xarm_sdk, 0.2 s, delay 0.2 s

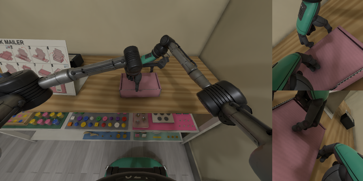R 638 -56 63, 16 -2 -99, 2 100 -1, 68, tips 15 5 124, 24 88 126, 6 88 125, -10 40 66, -21 39 60. L 495 -3 85, -8 0 -100, -100 -2 8, 63, tips 15 -9 124, 24 -86 125, 6 -89 125, -10 -40 66, -21 -39 60. Base. Head 0 41. Camera 139 0 440, 66 0 -75, 0 -100 0
right.set_servo_cartesian([638.1, -56.0, 63.0, -179.3, 9.2, 178.8])
right.set_gripper_position(602)
right.move_thumb(14.8, 5.3, 124.1)
right.move_index(24.3, 88.5, 125.7)
right.move_middle(6.2, 88.1, 125.0)
right.move_ring(-9.8, 40.2, 65.9)
right.move_little(-21.1, 39.4, 59.5)
left.set_servo_cartesian([495.2, -2.8, 85.3, 175.7, 0.0, -88.7])
left.set_gripper_position(561)
left.move_thumb(14.7, -8.8, 124.3)
left.move_index(23.7, -85.8, 125.2)
left.move_middle(6.5, -88.5, 124.6)
left.move_ring(-9.7, -40.4, 66.1)
left.move_little(-21.3, -39.1, 59.6)
base.move(0.0, 0.0, 0.0)
head.move(0.1, 41.2)

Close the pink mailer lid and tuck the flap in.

right.set_servo_cartesian([638.4, -56.0, 62.6, -179.3, 9.2, 178.9])
right.move_thumb(14.9, 5.4, 124.2)
right.move_index(24.6, 88.4, 125.8)
right.move_middle(6.1, 87.8, 125.1)
right.move_ring(-9.9, 40.2, 65.7)
right.move_little(-21.7, 39.5, 59.2)
left.set_servo_cartesian([494.4, -2.7, 80.7, 175.0, -0.1, -88.6])
left.set_gripper_position(535)
left.move_thumb(14.7, -8.2, 124.3)
left.move_index(23.6, -84.4, 125.2)
left.move_middle(6.4, -83.4, 125.7)
left.move_ring(-9.8, -40.0, 65.7)
left.move_little(-20.8, -39.0, 58.8)
base.move(-0.1, 0.1, 0.0)
head.move(-0.1, 41.2)
